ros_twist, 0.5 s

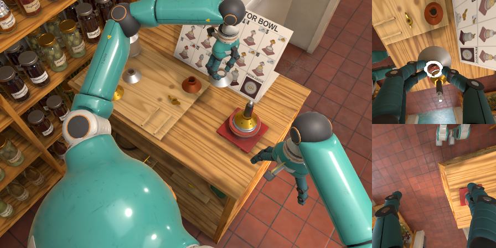R 387 -195 1075, 0 0 -100, 0 100 0, 126, tips 0 -75 146, 12 74 147, -12 74 147. L 546 176 1032, -1 0 -100, 99 -10 -1, 28, tips 0 23 145, 12 -22 147, -12 -21 146. Base. Camera 16 -271 1814, 34 40 -85, 77 -64 0

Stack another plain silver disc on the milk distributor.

right_twist: {linear: {x: 0.000, y: 0.000, z: 0.000}, angular: {x: 0.00, y: 0.00, z: 0.00}}
right_gripper: {position: 0.126}
right_thumb: {thumb_x: 0.000, thumb_y: 0.000, thumb_z: 0.000}
right_index: {index_x: 0.000, index_y: 0.000, index_z: 0.000}
right_middle: {middle_x: 0.000, middle_y: 0.000, middle_z: 0.000}
left_twist: {linear: {x: 0.028, y: -0.218, z: 0.027}, angular: {x: 0.00, y: -0.01, z: 0.53}}
left_gripper: {position: 0.013}
left_thumb: {thumb_x: 0.000, thumb_y: 0.000, thumb_z: 0.000}
left_index: {index_x: 0.000, index_y: 0.000, index_z: 0.000}
left_middle: {middle_x: 0.000, middle_y: 0.000, middle_z: 0.000}
cmd_vel: {linear: {x: 0.000, y: 0.000}, angular: {z: 0.000}}
